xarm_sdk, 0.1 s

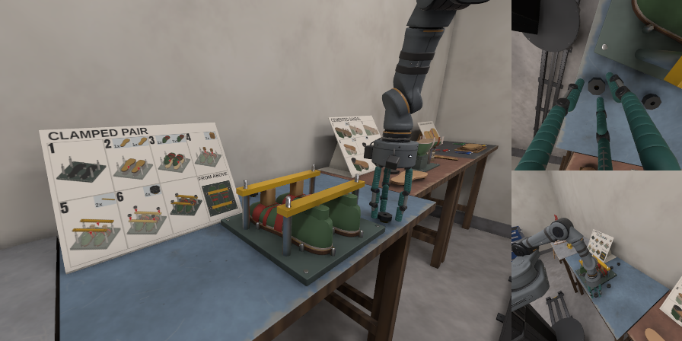R 403 -104 28, -1 0 -100, 44 90 0, 53. Base. Camera 147 557 311, 76 -60 -26, -62 -79 0
arm.set_servo_cartesian([402.6, -104.1, 28.5, -179.9, -0.3, 154.0])
arm.set_gripper_position(349)
base.move(0.0, 0.0, 0.0)

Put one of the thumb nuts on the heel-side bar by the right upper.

arm.set_servo_cartesian([402.9, -104.5, 20.7, -179.9, 0.0, 154.0])
base.move(0.0, 0.2, 0.0)
